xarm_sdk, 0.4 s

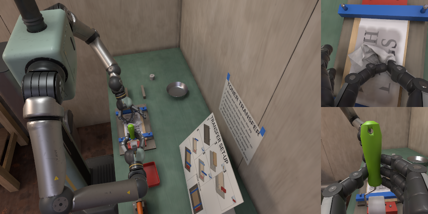R 317 -188 208, 2 100 4, 100 -2 0, 15, tips 0 -18 144, 23 16 146, 0 16 146, -23 16 145. L 320 31 53, 23 -51 -83, -97 -10 -21, 0, tips 0 28 144, 23 -77 146, 0 14 138, -23 -78 145. Base. Camera 343 -834 1108, 11 66 -74, 98 -20 -2
right.set_servo_cartesian([316.9, -188.2, 207.7, -0.7, -87.5, -90.5])
right.set_gripper_position(103)
right.move_thumb(0.0, -17.5, 144.1)
right.move_index(23.0, 16.5, 145.7)
right.move_middle(0.0, 15.5, 145.7)
right.move_ring(-23.0, 16.2, 145.4)
left.set_servo_cartesian([320.4, 31.3, 53.0, -166.0, -31.5, -91.3])
left.set_gripper_position(0)
left.move_thumb(0.0, 28.1, 143.8)
left.move_index(23.0, -77.1, 145.6)
left.move_middle(0.0, 14.0, 138.5)
left.move_ring(-23.0, -77.6, 145.3)
base.move(0.0, 0.0, 0.0)

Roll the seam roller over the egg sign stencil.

right.set_servo_cartesian([316.9, -187.4, 207.9, -0.7, -87.5, -90.5])
right.set_gripper_position(5)
right.move_thumb(0.0, 8.9, 131.2)
right.move_index(23.0, -0.1, 139.2)
right.move_middle(0.0, 3.3, 141.5)
right.move_ring(-23.0, -0.8, 137.6)
left.set_servo_cartesian([323.6, 76.6, 70.0, -165.9, -31.2, -91.3])
left.move_thumb(0.0, 2.3, 133.8)
left.move_index(23.0, -76.4, 145.4)
left.move_middle(0.0, 38.1, 117.4)
left.move_ring(-23.0, -77.2, 145.2)
base.move(0.1, 0.1, 0.0)
